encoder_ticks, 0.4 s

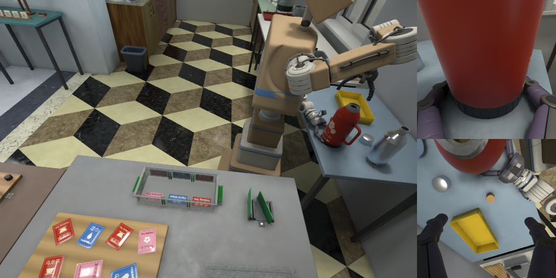R joints 120 -6 -97 88 -70 21 34, 361 35 1019, 10 18 -98, -91 41 -1, 124, tips 0 -71 146, 0 70 147. L joints -8 3 -33 90 -21 -3 84, 337 -71 791, 56 -80 -19, -82 -57 0, 99, tips 0 59 146, 0 -57 147. Torso joints 482. Base. Camera -146 -1025 1552, -14 69 -71, 97 25 6
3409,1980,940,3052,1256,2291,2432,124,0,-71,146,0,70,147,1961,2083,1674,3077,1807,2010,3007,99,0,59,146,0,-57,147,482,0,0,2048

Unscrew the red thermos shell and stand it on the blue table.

3494,2106,848,3204,1284,2408,2184,124,0,-71,146,0,70,147,1961,2083,1674,3078,1807,2009,3008,85,0,17,142,0,4,133,483,0,0,2048
